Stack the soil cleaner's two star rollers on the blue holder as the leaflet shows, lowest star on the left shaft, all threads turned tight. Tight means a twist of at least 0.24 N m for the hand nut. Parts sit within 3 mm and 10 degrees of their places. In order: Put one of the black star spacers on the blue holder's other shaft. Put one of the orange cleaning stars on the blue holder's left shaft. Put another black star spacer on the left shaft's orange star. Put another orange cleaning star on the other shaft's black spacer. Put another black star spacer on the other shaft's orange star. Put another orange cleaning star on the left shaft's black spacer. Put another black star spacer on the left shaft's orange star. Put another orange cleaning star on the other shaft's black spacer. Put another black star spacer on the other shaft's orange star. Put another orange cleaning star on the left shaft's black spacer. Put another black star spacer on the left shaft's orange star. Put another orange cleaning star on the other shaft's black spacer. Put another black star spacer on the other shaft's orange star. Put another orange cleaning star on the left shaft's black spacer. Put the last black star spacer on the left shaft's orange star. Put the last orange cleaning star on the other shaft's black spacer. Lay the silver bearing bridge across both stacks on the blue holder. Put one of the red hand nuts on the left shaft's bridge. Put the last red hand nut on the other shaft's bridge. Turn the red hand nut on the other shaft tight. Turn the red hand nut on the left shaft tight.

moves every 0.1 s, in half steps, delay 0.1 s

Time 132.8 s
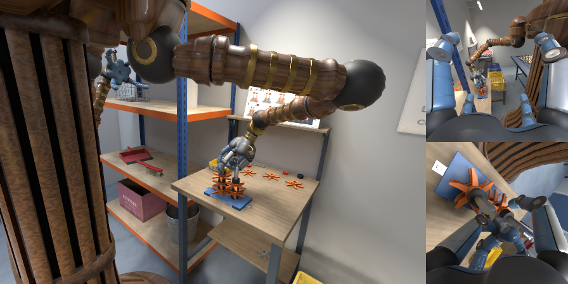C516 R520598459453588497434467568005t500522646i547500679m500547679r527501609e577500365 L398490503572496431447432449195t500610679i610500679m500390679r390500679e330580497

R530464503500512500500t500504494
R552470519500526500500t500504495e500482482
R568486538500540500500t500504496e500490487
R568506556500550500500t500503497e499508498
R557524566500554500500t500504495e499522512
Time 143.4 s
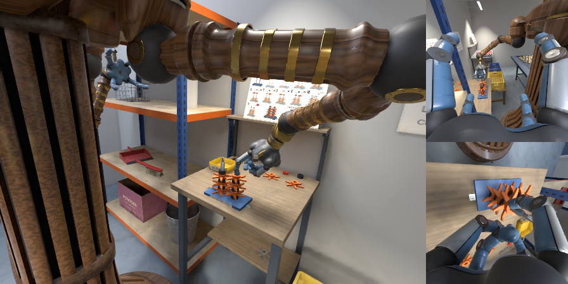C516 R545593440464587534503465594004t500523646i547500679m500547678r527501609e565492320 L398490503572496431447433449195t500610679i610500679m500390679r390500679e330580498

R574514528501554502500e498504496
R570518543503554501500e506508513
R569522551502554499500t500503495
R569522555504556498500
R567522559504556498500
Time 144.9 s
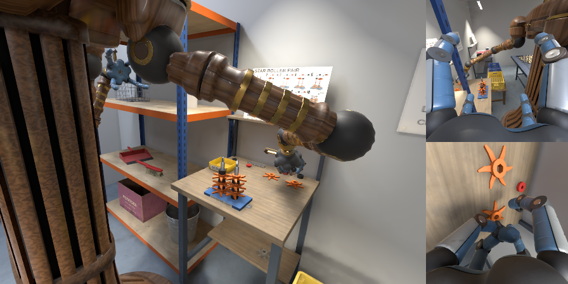C516 R607612490536584541592462496005t500522646i548500679m500547678r527501608e569530360 L398490503573496431447432448195t500610679i610500679m500390679r390500679e330580498

R565522573500552496500t500504495e489540628
R562520567500548496500t500503496e488526629
R550516556500538496500t500502496e485516610
R536508540500528496500e486508585
R519502520501516497500t500503495e491504549
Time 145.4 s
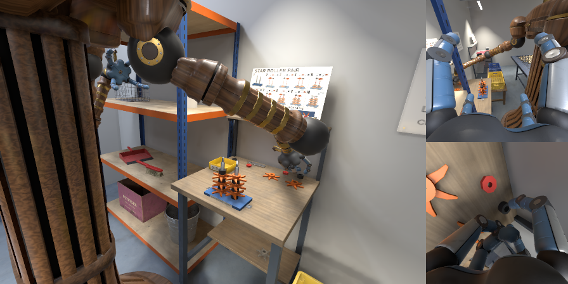C516 R622617505549584524584461463004t500523646i548500679m500547678r527501609e567535386 L398490504572496431447432449195t500610679i610500679m500390679r390500679e330580498

R503500505501506497500t500504494e494502521
Rt500504495
Rt500504496
R499502498t500503497
R503518501499498498500t500504495
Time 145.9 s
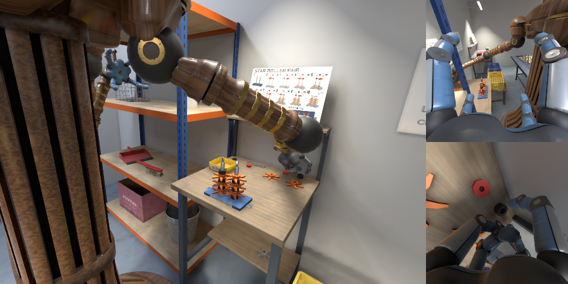C516 R624618507551583522582460459004t500523646i548500679m500547678r527501609e566535392 L398490503573496431447433449195t500610679i610500679m500390679r390500679e330580497

R508534503501496497500t500503496
R505538502
R501530497
R499514498
R498504496t500503495
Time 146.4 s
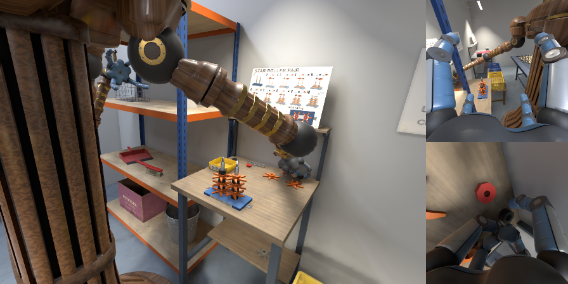C516 R625626508552582523582460460004t500523646i548500679m500547678r527501609e564539393 L398490503573496431447432449195t500610679i610500679m500390679r390500679e330580497

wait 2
Rt500504496
Rt500504495
R501498497t500503495
Rt500502496
Rt500503496
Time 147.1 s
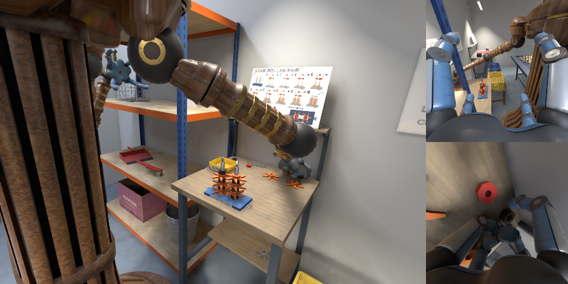C516 R625626508552582523582460460004t500523645i548500679m500547678r528501608e563540393 L398490503572496431447432449195t500610679i610500679m500390679r390500679e330580497

Rt500503495
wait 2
Rt500504496i496500501m500496501
Rt500504497
Rt500504495i496500501m500496501
Rt500503496i495500501m500496501
Rt500502496i495500500m500495501
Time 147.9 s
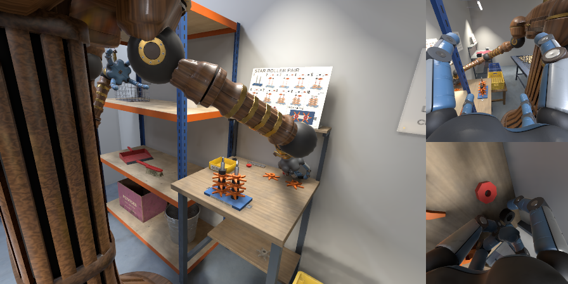C516 R625626508552582523582460460000t500523646i543500680m500542680r527501609e563540393 L398490503572496431447432449195t500610679i610500679m500390679r390500679e330580497

Ri494500499m500495500
Rt500503495i493500499m500493499
Rt500504494i493500499m500493498
Rt500504495m500495499
Rt500504496i496500499m500496499
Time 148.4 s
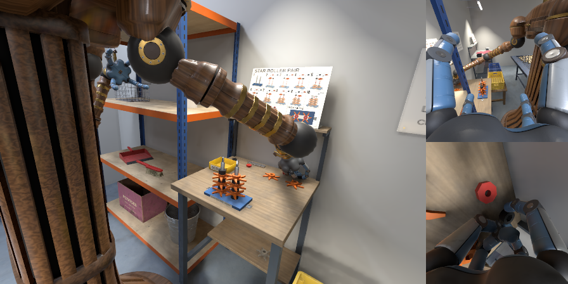C516 R625626508552582524582460460000t500523646i535500679m500535679r528501608e563540393 L398490503572496431447432449195t500610679i610500679m500390679r390500679e330580497

Rt500503496i495501498m501495499
Ri494502498m502493498
R498496496i493503498e503492505
R495482494500498500500t500503495i494504498m503493498
R488468488500492500500i494505498m505494498
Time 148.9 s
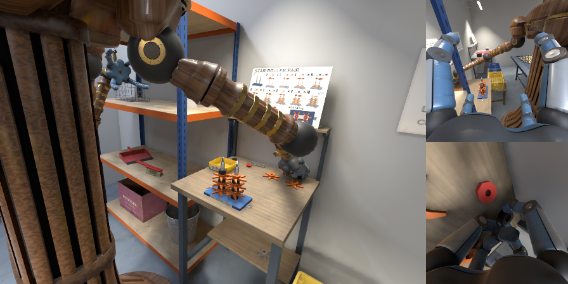C516 R625625507552582524582459461000t500523645i531499679m499533679r527501609e564538392 L398490503572496431447432449195t500610679i610500679m500390679r390500679e330580497

R469462473500482500500i496507499m506493498
R450462458500474500500e517486421
R437460449501468502500e517480407
R431460445501462502500e512476403
R431460445498462501500e508472407
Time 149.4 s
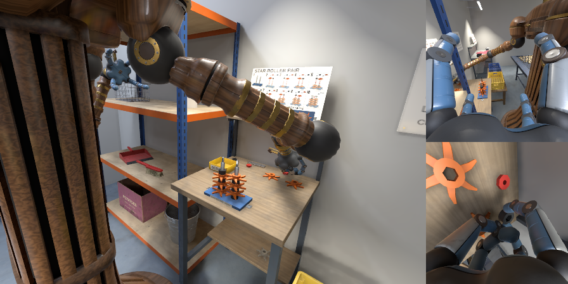C516 R611614497544582536590459483000t500522646i533500680m500533680r527501608e568534369 L398490503572496431447433449195t500610679i610500679m500390679r390500679e330580497

R431460445498462501500e506464412
R431460445499462503500e505458415
R433460446499462503500e503454420
R431460447499460503500e504442427
R431458447499460503500e502436432
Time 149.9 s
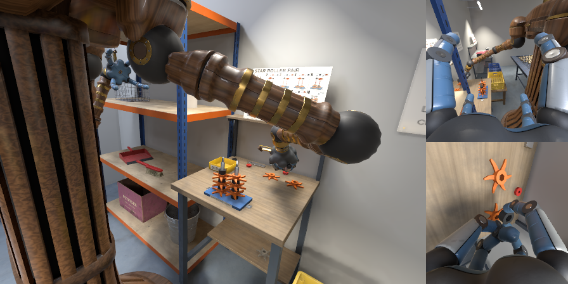C516 R591603482529582549590459516000t500523645i533500680m500533680r528501609e569523345 L398490503572496431447432449195t500610679i610500679m500390679r390500679e330580498

R432458449501462502500e500434436
R432460449501462502500
R432460449499460503500
R433458450499460503500e499412458
R434458452499460503500e498410465
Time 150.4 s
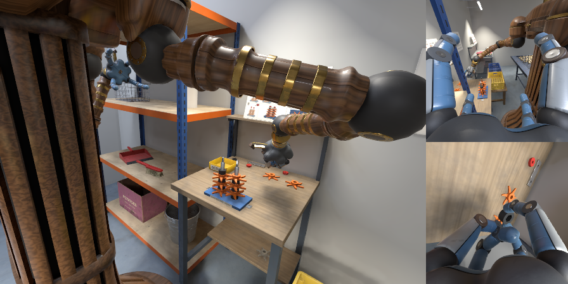C516 R574594470512582556580459543000t500522645i533500680m500533680r527501608e568509331 L398490503572496431447433449195t500610679i610500679m500390679r390500679e330580497

R432460453499460503500e497408470
R432458453501462502500e495406476
R432458453501462502500e490412480
R432460453498460501500
R431462456498460501500
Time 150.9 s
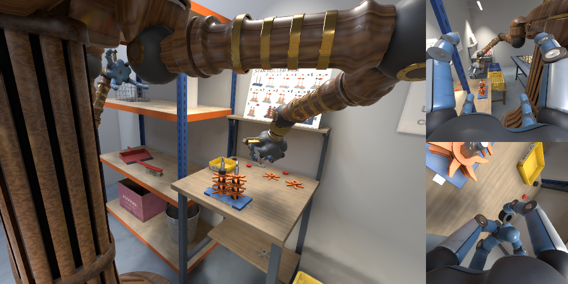C516 R554582455490583555557459571000t500523645i533500680m500533680r528501609e565481320 L398490503573496431447432449195t500610679i610500679m500390679r390500679e330580498

R431464456501460502500
R432466458501460502500
R436472460501464502500e485490478
R443482466499468503500
R456496475499476503500
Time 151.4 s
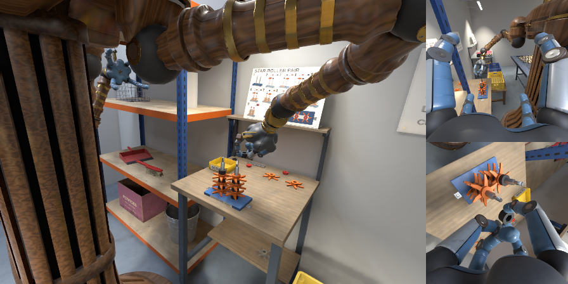C516 R537574444473582550533459585000t500523645i533500680m500533680r527501609e560475314 L398490503572496431447433449195t500610679i610500679m500390679r390500679e330580498

R471506483501484502500
R485506492500492500500
hold
hold
hold
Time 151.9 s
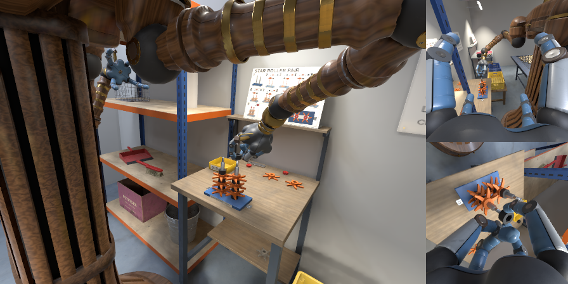C516 R532575441468582547524459588000t500523645i533500680m500533680r528501608e559477312 L398490503572496431447432449195t500610679i610500679m500390679r390500679e330580498

R499508498497504499500
R496518497497508499500
R497528499499506498500e508504512
R497534499e509512509
R499538498500502500500e508520507
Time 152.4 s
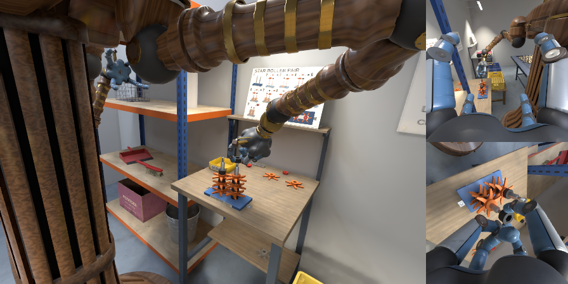C516 R532581441470583547527460588000t500523645i533500680m500533680r527501609e561478314 L398490503573496431447432449195t500610679i610500679m500390679r390500679e330580498

R499538498
R499540498
R499540498
R497534499
R497526499
